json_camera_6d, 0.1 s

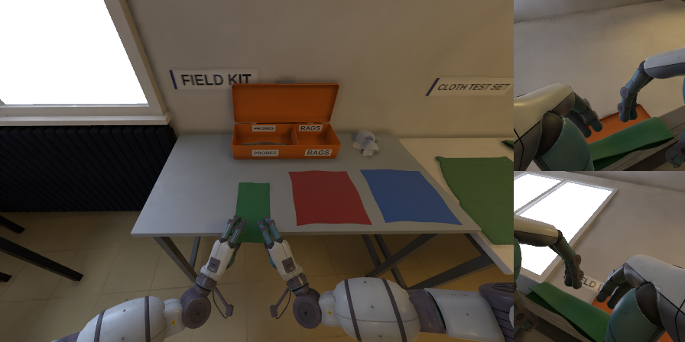R 28 228 677, -40 -36 85, -15 -88 -44, 75, tips 21 11 153, 30 106 155, 6 107 154. L -62 225 675, 40 -38 84, -13 88 46, 75, tips 21 -11 153, 30 -105 154, 6 -107 154. Base. Head 0 45. Camera 1449, 0 -71 -71
{"right": {"position": [0.028, 0.228, 0.677], "rotation": [-0.904, 0.307, -0.296, -0.154, -0.882, -0.445], "gripper": 0.075, "thumb": [0.021, 0.011, 0.153], "index": [0.030, 0.106, 0.155], "middle": [0.006, 0.107, 0.154]}, "left": {"position": [-0.062, 0.225, 0.675], "rotation": [0.907, 0.291, -0.304, -0.129, 0.879, 0.458], "gripper": 0.075, "thumb": [0.021, -0.011, 0.153], "index": [0.030, -0.105, 0.154], "middle": [0.006, -0.107, 0.154]}, "base": [0.000, 0.000, 0.000], "head": [0.001, 0.786]}

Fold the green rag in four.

{"right": {"position": [0.029, 0.225, 0.676], "rotation": [-0.904, 0.308, -0.296, -0.150, -0.878, -0.455], "gripper": 0.069, "thumb": [0.021, 0.014, 0.153], "index": [0.030, 0.103, 0.155], "middle": [0.006, 0.102, 0.154]}, "left": {"position": [-0.063, 0.220, 0.675], "rotation": [0.907, 0.291, -0.305, -0.121, 0.872, 0.474], "gripper": 0.069, "thumb": [0.021, -0.015, 0.153], "index": [0.030, -0.101, 0.154], "middle": [0.006, -0.103, 0.154]}, "base": [0.000, 0.000, 0.000], "head": [0.001, 0.786]}
